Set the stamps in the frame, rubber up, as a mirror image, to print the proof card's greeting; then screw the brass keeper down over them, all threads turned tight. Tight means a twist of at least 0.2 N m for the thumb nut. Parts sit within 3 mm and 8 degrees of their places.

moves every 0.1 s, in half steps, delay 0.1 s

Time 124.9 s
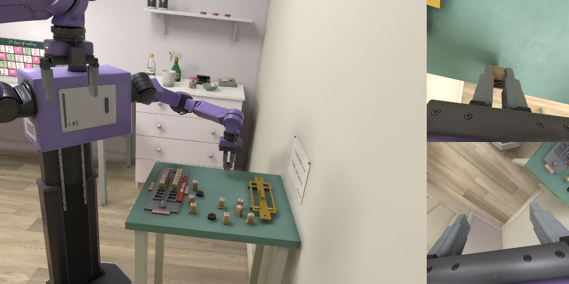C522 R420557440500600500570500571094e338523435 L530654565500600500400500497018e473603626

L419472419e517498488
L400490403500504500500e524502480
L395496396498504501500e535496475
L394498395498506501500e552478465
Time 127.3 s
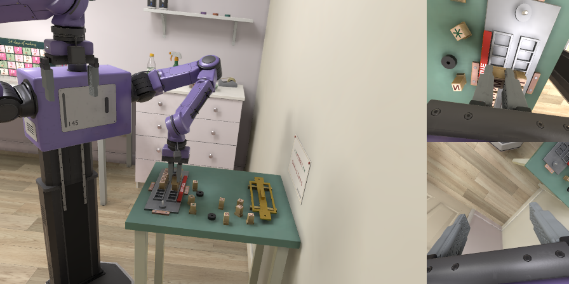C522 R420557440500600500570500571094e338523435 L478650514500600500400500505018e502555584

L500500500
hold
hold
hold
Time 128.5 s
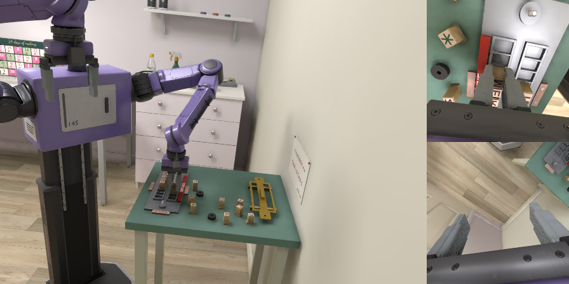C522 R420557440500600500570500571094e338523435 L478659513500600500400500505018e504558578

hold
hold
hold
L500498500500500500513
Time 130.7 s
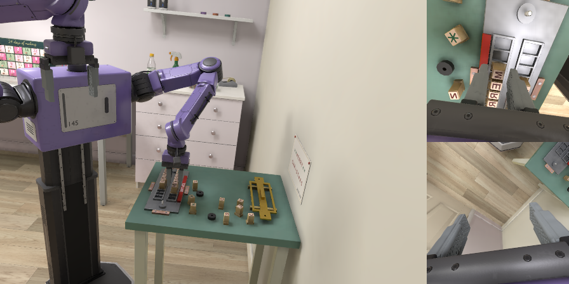C522 R420557440500600500570500571094e338523435 L479653513500600500401500510031e503555581

L555496462500586500500
L564498453500602500500
L564500453500604500500
L553506462500588500500
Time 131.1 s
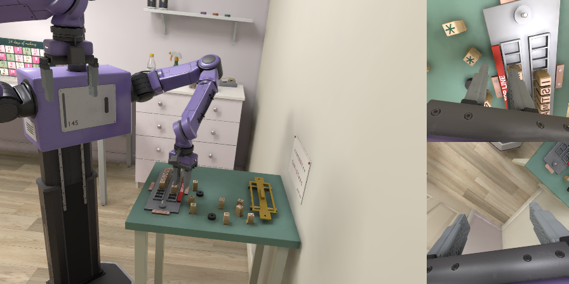C522 R420557440500600500570500571094e338523435 L488652506500600500418500557031e503553576

L538512474500564500500
L522512486500536500500
hold
hold
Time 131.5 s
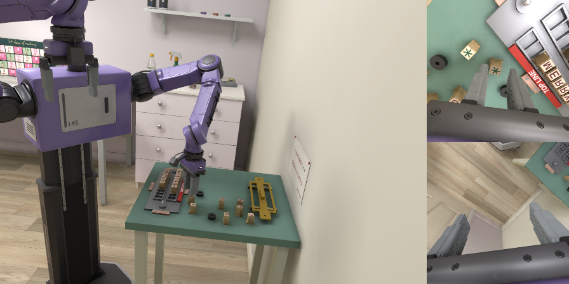C522 R420557440500600500570500571094e338523435 L495654502500600500444499583031e503553572

hold
hold
L500520500
L500542500500502500500
L500552500
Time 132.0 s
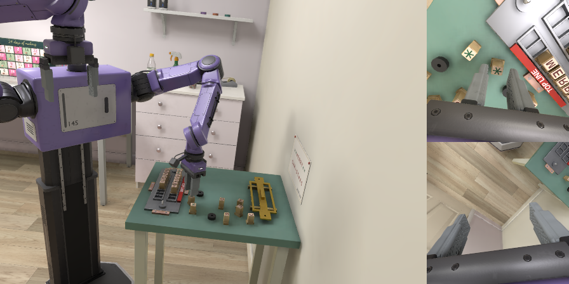C522 R420557440500600500570500571094e338523435 L495655502500600500444500583031e503555571

L500546500
L500530500
hold
hold
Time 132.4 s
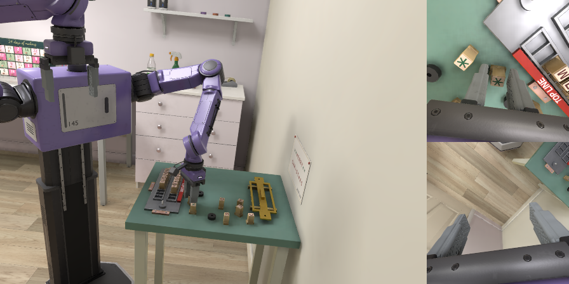C522 R420557440500600500570500571094e338523435 L495663502500600501445499583031e504558568

hold
hold
L500500500500500500469
hold
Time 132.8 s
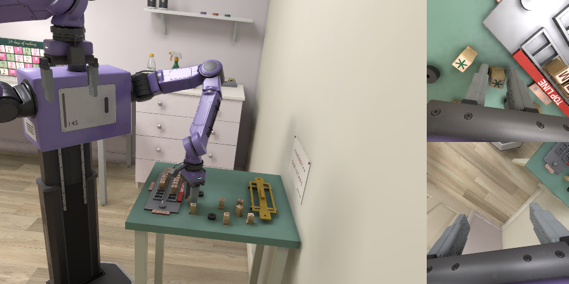C522 R420557440500600500570500571094e338523435 L495663502500600500445500583019e504558568

hold
hold
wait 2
L500470500
L498442501500498500500
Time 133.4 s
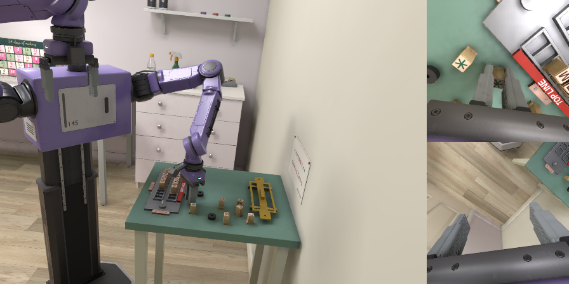C522 R420557440500600500570500571094e338523435 L495662502500600500445499583018e504557569

L491424504500484500500
L478428510500466500500
L460448514500438500500
L445472519500414500500
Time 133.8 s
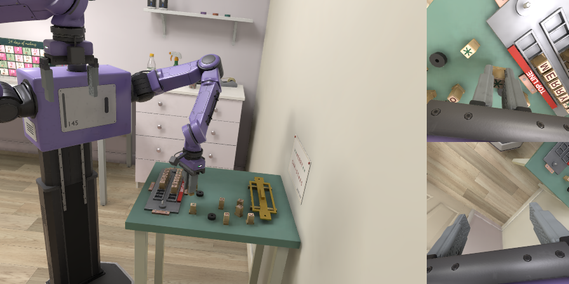C522 R420557440500600500570500571094e338523435 L491650503500600500431500572018e502552575

L436490523500398500500
L434498524500396500500
L446504521500414500500
L459508517501436502500
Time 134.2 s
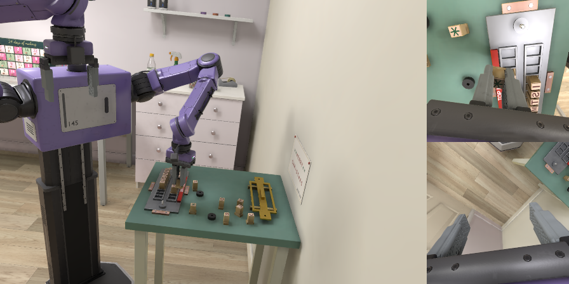C522 R420557440500600500570500571094e338523435 L481649507500600500402500521018e502552577

L478506510501464502500
hold
hold
hold
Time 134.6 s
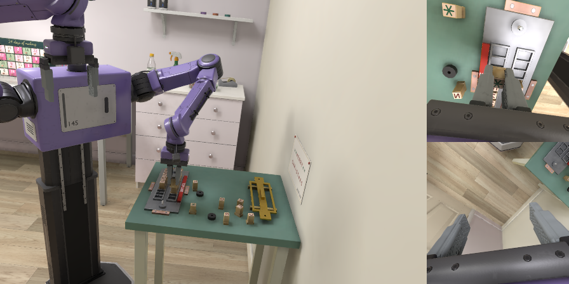C522 R420557440500600500570500571094e338523435 L478649508500600500400500505018e502553577

hold
L500520500
L499538498
L500550500500498500500
L499548498
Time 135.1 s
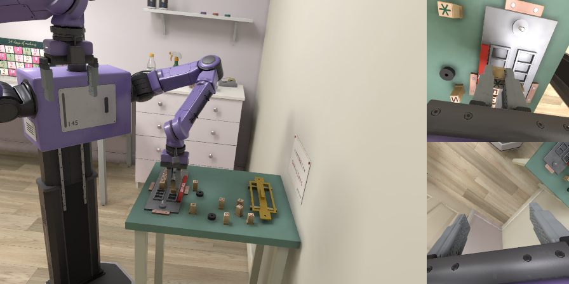C522 R420557440500600500570500571094e338523435 L478655508500600500400500505018e503555574

L500540500
L498530501
L498518501
hold
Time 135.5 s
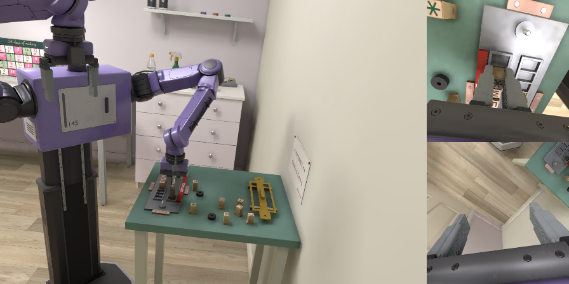C522 R420557440500600500570500571094e338523435 L478660508500600500400500505018e504557571

hold
hold
L501500502500500500513
hold
hold
